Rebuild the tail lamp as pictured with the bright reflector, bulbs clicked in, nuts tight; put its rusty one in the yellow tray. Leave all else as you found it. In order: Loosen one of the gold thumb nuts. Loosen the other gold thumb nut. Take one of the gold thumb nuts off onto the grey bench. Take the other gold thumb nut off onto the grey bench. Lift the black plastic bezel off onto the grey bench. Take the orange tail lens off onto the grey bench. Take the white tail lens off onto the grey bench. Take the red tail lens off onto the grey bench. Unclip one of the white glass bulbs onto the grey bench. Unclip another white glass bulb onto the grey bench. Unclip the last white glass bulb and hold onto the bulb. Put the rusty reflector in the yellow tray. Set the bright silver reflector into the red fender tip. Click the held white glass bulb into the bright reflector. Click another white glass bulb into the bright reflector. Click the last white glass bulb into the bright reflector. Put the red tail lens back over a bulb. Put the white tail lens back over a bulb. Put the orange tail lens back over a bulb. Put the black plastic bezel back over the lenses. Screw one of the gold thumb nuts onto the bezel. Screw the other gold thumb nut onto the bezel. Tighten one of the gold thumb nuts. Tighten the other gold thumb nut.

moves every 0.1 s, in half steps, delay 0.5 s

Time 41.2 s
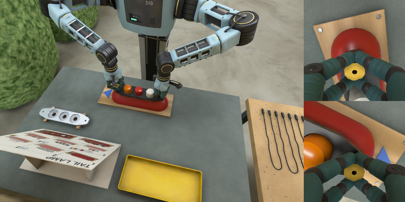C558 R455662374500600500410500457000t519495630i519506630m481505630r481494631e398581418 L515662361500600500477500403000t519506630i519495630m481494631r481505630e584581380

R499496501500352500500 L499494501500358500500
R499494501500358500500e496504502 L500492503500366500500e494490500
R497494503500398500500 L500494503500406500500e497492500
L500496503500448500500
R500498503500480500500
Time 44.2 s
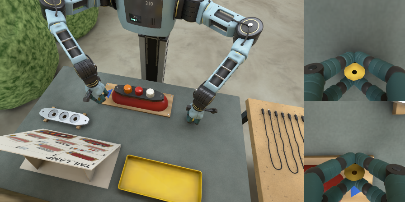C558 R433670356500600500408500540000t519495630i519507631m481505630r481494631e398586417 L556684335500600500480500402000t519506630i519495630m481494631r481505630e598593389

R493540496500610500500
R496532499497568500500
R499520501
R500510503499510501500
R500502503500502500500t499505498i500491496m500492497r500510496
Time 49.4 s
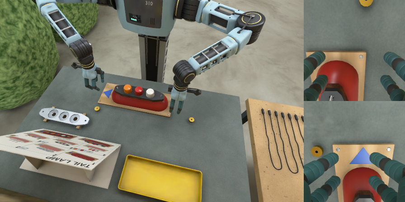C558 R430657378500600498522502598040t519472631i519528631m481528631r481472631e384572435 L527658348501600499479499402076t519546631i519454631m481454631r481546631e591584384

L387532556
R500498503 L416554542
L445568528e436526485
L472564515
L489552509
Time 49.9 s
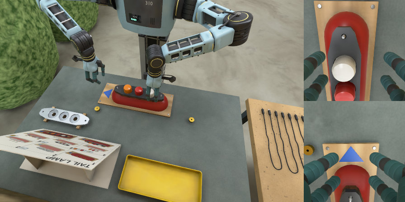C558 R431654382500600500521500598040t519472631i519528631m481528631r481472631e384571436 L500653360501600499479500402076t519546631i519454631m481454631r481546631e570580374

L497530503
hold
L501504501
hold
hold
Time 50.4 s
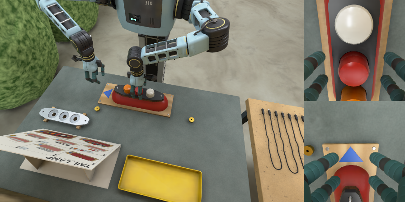C558 R430654382500600500521500598040t519472631i519528631m481528631r481472631e384571436 L485664367501600500479500402076t519546631i519454631m481454631r481546631e557584371

hold
hold
R503498503 L501500501
hold
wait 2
Lt500494500i500506500m500505500r500494500
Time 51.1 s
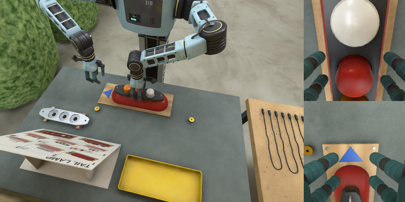C558 R431654382500600500521500598040t519472631i519528631m481528631r481472631e384571436 L485667367500600500479500402076t519546631i519454631m481454631r481546631e557585371

L501500501500502500500
Lt500494500m500505500r500494500
Lt500495500i500506500m500505500r500494500
Lt500494500i500505500m500505500r500494500
Lt500499500i500501500m500505500
Lt500498500i500504500m500503500r500497500
Lt500494500i500510500m500509500r500491500
Lt500490500i500516499m500515499r500485499
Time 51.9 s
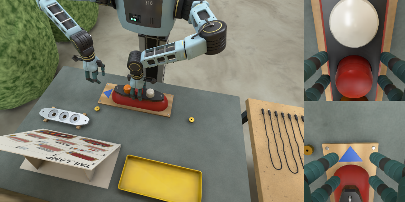C558 R431654382500600500521500598040t519472631i519528631m481528631r481472631e384571436 L485667367500600500478500402063t519539631i519460631m481460631r481540631e557585371

L501496501t500489499i500517498m500517498r500483498
L501484501m500516498
L501466501500498500500
L503440503i500517498
R506498500 L506424503
R522494496 L527434500
R542490489 L557454497
R564486483 L593476490501500501500
R581484479 L621490488
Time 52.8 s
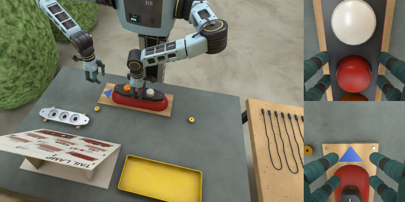C558 R431654382500600500521500598040t519472631i519528631m481528631r481472631e384571436 L485662367500600500479500402061t519538631i519461631m481461631r481538631e558583371

R591480477 L637496486501500501500
R592480476 L644498487501500501500e628510562
R592482476 L644498487
R592486476 L642498489500500500500
R592496476 L642504489500500500500
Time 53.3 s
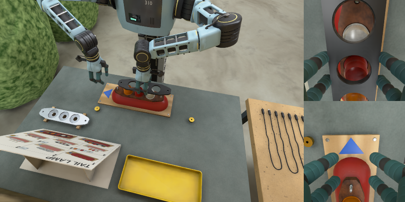C558 R439652379500600500522500598040t519472631i519528631m481528631r481472631e389570430 L498653366499600500479500402061t519538631i519461631m481461631r481538631e573580375

R588508477 L642512489
R574530481e566516457 L640526489500500500500
R556550486 L634540489
R532556491 L623562490501500499500
R513552498 L607582492501500499500
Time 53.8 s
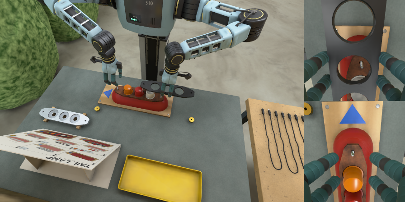C558 R459649373500600500521500598040t519472631i519528631m481528631r481472631e402569419 L528653363497600500479499402061t519538631i519461631m481461631r481538631e599584391

R501540501 L585602496
R497528503 L562610497
R497516503 L538598500500500500500
R497508503500500500500 L521578500
L509552502
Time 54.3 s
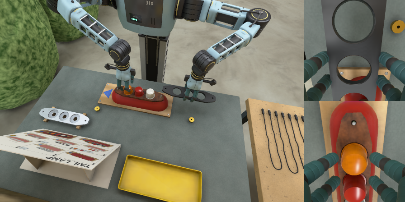C558 R471658370500600500522500598040t519472631i519528631m481528631r481472631e413574412 L555663360496600501479500402061t519538631i519461631m481461631r481538631e613594410

L503532503
L502516504
L500506503
hold
hold
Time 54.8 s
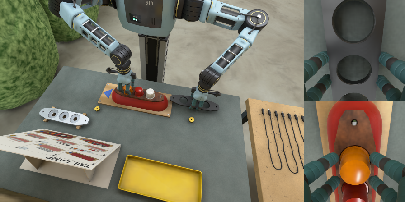C558 R471662370500600500521500598040t519472631i519528631m481528631r481472631e413575411 L563682359495600502479501402061t519538631i519461631m481461631r481538631e613596410

hold
hold
hold
R497498503
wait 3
Rt500506500i500494500m500495500r500506500 Lt500493499i500513499m500512499r500488499
Rt500512500i500489500m500489500r500512500 L499498501t500497500i500504500m500504500r500496500
Rt500506500i500495500m500494500r500506500 Lt500501500i500499500m500499500r500501500
Rt500504499i500493499m500493499r500506499 Lt500503500i500497500m500497500r500503500
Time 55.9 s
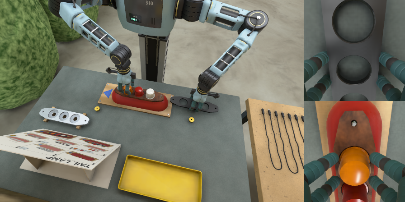C558 R470662370500600500521500598040t519472631i519528631m481528631r481472631e413575411 L563684359495600501479500402061t519538631i519461631m481461631r481538631e613596410

Rt500506497i500488496m500488496r500511496 Lt500505500i500495500m500495500r500505500
Rt500510496i500483494m500484494r500516494 Lt500508500i500493500m500493500r500508500
Rt500506498i500489497m500490497r500510497 Lt500506500i500495500m500495500r500506500
R499498501 L500494503t500503500i500498500m500498500r500503500
R499486501i500491497 L497482503
R499472501 L494464503
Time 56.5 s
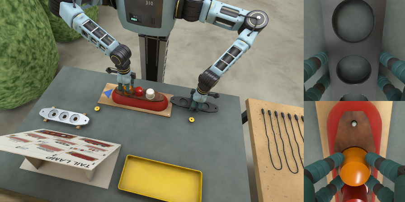C558 R470662370500600500521500598025t519479631i519521631m481522631r481479631e413575411 L563684359495600501479500402065t519540631i519458631m481459631r481540631e613596410

R497450503i500490497 L475444504499500499500
R494436503 L451432507
R479438505 L421432509
R455454508 L399440511500500497500
R420476511t500507498i500488495m500489496r500512496 L384452511
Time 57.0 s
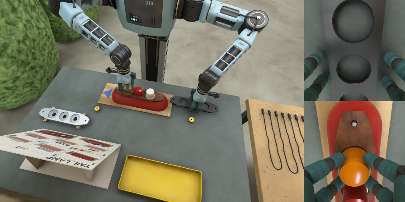C558 R470661370500600500521500598022t519481630i519519631m481520630r481480630e413575411 L563682359495600501479500402076t519546631i519454631m481454631r481546631e613596411

R392494515i500487495m500488496r500513496 L376460512
R373508517t500508498i500486495m500487496r500514495 L375464513501500499500
R369518519m500487496r500515495 L373466515
R368524521e426512560 L373466515499500499500
R368528521e434514561 L375466513
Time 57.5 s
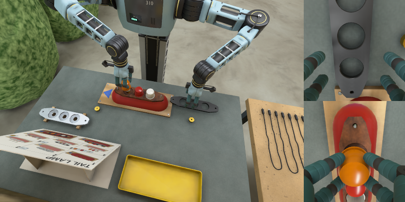C558 R466650371500600500521500598022t519481630i519519631m481520630r481480630e407570416 L550670360497600500479500402076t519546631i519454631m481454631r481546631e609593403

R366532519 L375466513
R369536519 L380468513500500500500
R372542519e445546558 L397478512
R376552517e453550552 L421492509499500499500
R386566515e461560543 L454508506
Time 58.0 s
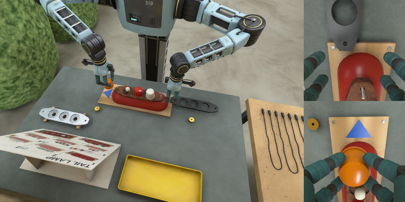C558 R440653373501600500521500598021t519481630i519519630m481519630r481480630e389572429 L524662362499600500479500402076t519546631i519454631m481454631r481546631e593588385

R399576513e469562537 L480520504
R427580512e483550519 L496522502
R454574509 L501520501
R479556505 L501512501
R493538502
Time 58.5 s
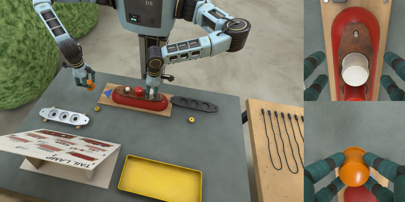C558 R413662377501600500521500598021t519481630i519519630m481519630r481480630e378580441 L502658364500600500479500402076t519546631i519454631m481454631r481546631e575586375

R500524503
R501514501t499504499i501491497m501492498r501510497
R501508501i501491497m501492498r501510497
Ri501491497r501510497
Ri501491497m501491497r501510497
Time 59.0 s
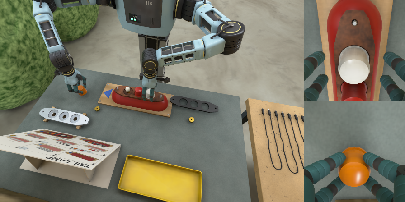C558 R400677378501600500521499598021t519481630i519519630m481519630r481480630e376588443 L500662364500600500479500402076t519546631i519454631m481454631r481546631e574588374

Rt500506498i501489496m501489496r501511496
R501500501t500507498i501487496m501488496r501513496
Rt500508497i501486495m501486495r501515495
Rt500504499i500493498m500493498r500507498 Lt500488500i500512500m500511500r500488500
R501498501t500499500i500501500m500501500r500499500
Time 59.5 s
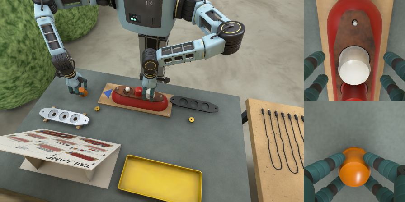C558 R400679378500600500521500598022t519481630i519519630m481520630r481480630e376589442 L500662364500600500479500402076t519546631i519454631m481454631r481546631e574588374

Rt500497500i500502500m500502500r500497500 Lt500488500i500512500m500511500r500488500
Rt500495500i500504500m500504500r500496500 Lt500488500i500512500m500511500r500488500
R501498501t500493500i500507500m500507500r500494500 Lt500488500i500512500m500512500r500488500
Rt499493500i500508500m500508500r500493500 Lt500488500i500512500m500512500r500488500
Rt499496501i500505501m500505501r500495501 Lt500489500i500513500m500513500r500488500
Rr500498501 Lt500495500i500506500m500508500r500494500
R501488501 L501494501t500495500i500506500m500506500r500494500
R501468501 L501482501t500497498i500505498m500505498r500496498
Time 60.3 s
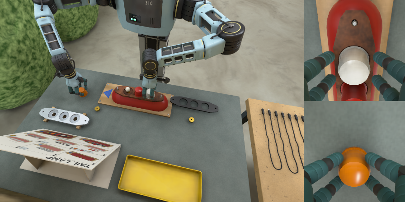C558 R400679378500600500521500598031t519476630i519523631m481524630r481476630e376589442 L500662364500600500479500402042t519528631i519470631m481469632r481530631e574588374

R510442501 L501462501t500493497i500511496m500511496r500489496
R524416500 L501440501t500489496i500517494m500517494r500484494
R549404496 L510434498i500516494m500517494r500484494
R576408491 L526444489t500492498i500513496m500514495r500486496
R600422488 L552468472t499494498i500510496m500512495r500488496e543486521
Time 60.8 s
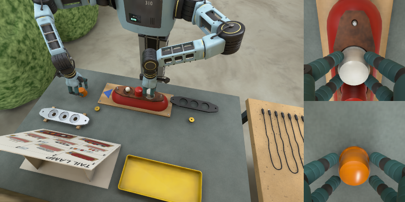C558 R400677378500600500521500598040t518472631i519528631m481529631r481472631e376588443 L500661364500600500479500402024t519519631i519479632m481478632r481521632e574587374

R618438486 L583492454t499495498i500509497m500512496r500489496
R627452485e546470434 L605514441
R632462485e555468431 L617526436
R634470486 L619538435t500493498i500511496m500513496r500487496
R635478485 L617550436t500492498i500513496m500515495r500485495
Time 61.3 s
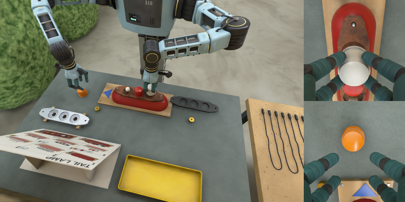C558 R411660377500600499522500598040t518472631i519528632m481529631r481472631e377582442 L504650362500600499479499402019t519517630i519482631m481480631r481520631e578583377

R634482484 L606568442t499491497i500514495m500516494r500484494
R634484484 L592588449t499491497
R632486485 L569598463
R634486486 L544596478
R634490486 L522578490499500499500
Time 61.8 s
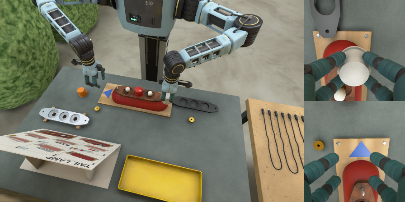C558 R438652373499600500521500598040t518472631i519528632m481529631r481472631e389576428 L527656349499600500479500402020t519518630i519481631m481480631r481520631e593587385

R632498485 L507554498
R617512487 L501532501e491504492
R593532490 L499518501
R561548496 L497510503t499495499i500509497m500511497r500489497
R531558498
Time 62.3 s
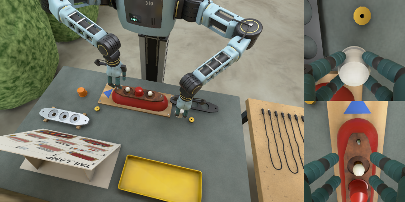C558 R466649369499600501521500598040t518472631i519528632m481529631r481472631e407575414 L541674341500600501479501402020t519517630i519481631m481480631r481519631e596594387

R510554501
R500544500 Lt499493498i501510497m501512496r501488496
R497528500
hold
L500500503
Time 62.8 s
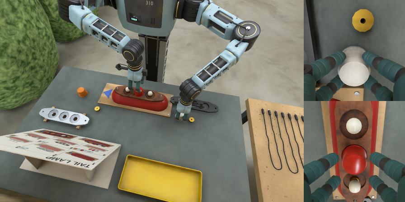C558 R485656367500600501521499598040t518472631i519528632m481529631r481472631e423580407 L541679340500600500479500402021t519518631i519481631m481480631r481520631e595594386

hold
hold
Rt500511500i500488500m500488500r500511500 Lt500497499i500505498m500506498r500494498
Rt500504499i500494499m500495499r500506499 L499498501t500499500i500499500m500499500r500499500
Rt500504500m500496500r500505500 Lt500502500i500498500m500498500r500502500
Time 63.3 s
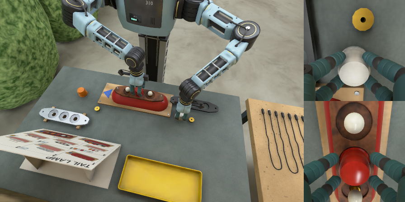C558 R485662367500600500521500598040t518472631i519528632m481529631r481472631e423583406 L541679341500600500479500402020t519518631i519481631m481480631r481520631e595594386

Rt500505500i500494500m500497500r500506500 Lt500504500i500496500m500496500r500504500
Rt500506499i500492498m500493498r500507498 Lt500510500i500492500m500493500r500509500
Rt500508497i500487496m500487496r500512496 Lt499510500i500492500m500492500r500509500
R499500504t500508497i500485495m500484495r500514495 Lt500507500i500495500m500496500r500505500
R499498504t500508497i500485495r500514495 L499494504t500502500m500499500
R499488504r500514495 L499478504r500499500
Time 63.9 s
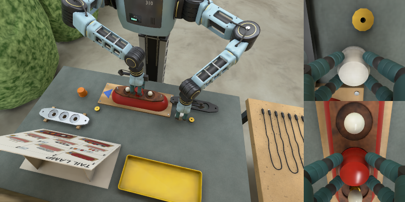C558 R485662367500600500521500598027t518478631i519522631m481523631r481478631e423583406 L541679340500600500479500402025t519520631i519478631m481477631r481522631e595594386

R499472501i500486495r500515495 L497456503
R499450501t500508498 L490426508
R494434503i500485494r500516494 L477404514
R478436507 L455402526
R454450509i500484494m500487495r500517494 L431412540
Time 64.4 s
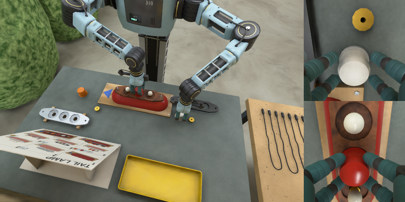C558 R485661367500600500521500598021t519481630i519519631m481519630r481480631e423583406 L541678341500600500479500402041t519529631i519472631m481471631r481529631e595594387

R417472511i500485494e436476529 L409434553e463472469
R389490515 L394454560
R371502518 L386474564
R364510519m500489496r500516494 L383486567
R361514519 L382492568
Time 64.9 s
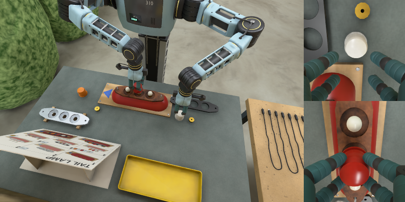C558 R482650368500600500521500598019t519483630i519519631m481518630r481480631e419577409 L535661344500600499479499402040t519528631i519472631m481471631r481528631e596590387

R361518519 L386496566
R364524519 L401502559e420492466
R364532519 L420512546
R369544519 L452528529
R376556517 L477542517
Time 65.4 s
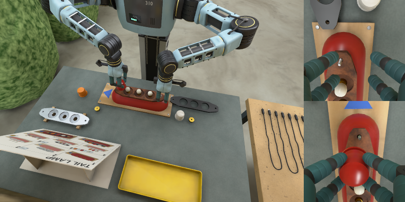C558 R457650370501600499521500598019t519484630i519518630m481517630r481480631e400575418 L511655356501600500479500402040t519528631i519472631m481471631r481528631e583586379

R393576516e462534539 L495544506
R410590513e474536525 L500536503
R440594510 L501522501
R465584506
R485562505
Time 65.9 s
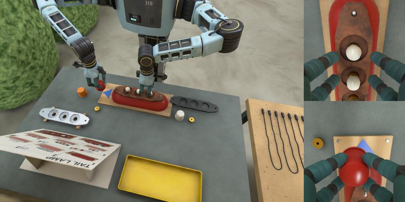C558 R428658373501600500521500598018t519484630i519518630m481516630r481480631e384580432 L496659365501600500479500402040t519528631i519472631m481471631r481528631e570586373

R496540502
R500524503
R501514501
hold
hold
